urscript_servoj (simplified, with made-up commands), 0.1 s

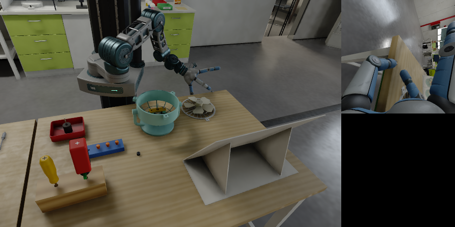R joints -46 -102 62 103 60 -10 130, -33 588 26, 20 88 -43, 91 0 42, 20, tips 0 -19 157, 125 0 138, 0 19 158, -124 0 138. Torso joints 567. Base. Camera 1036 395 654, -78 -1 -62, -7 99 8
servoj([-0.8029, -1.7827, 1.0817, 1.8002, 1.0496, -0.1770, 2.2761])
rq_move(224)
set_thumb([0.000, -0.019, 0.157])
set_index([0.125, 0.000, 0.138])
set_middle([0.000, 0.019, 0.158])
set_ring([-0.124, 0.000, 0.138])
set_torso([0.567])
set_base([0.000, 0.000, 0.0000])

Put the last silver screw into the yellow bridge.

servoj([-0.8066, -1.7702, 1.0901, 1.7889, 1.0454, -0.1824, 2.2686])
rq_move(223)
set_thumb([0.000, -0.019, 0.158])
set_index([0.124, 0.000, 0.137])
set_middle([0.000, 0.020, 0.158])
set_base([0.000, 0.000, -0.0001])
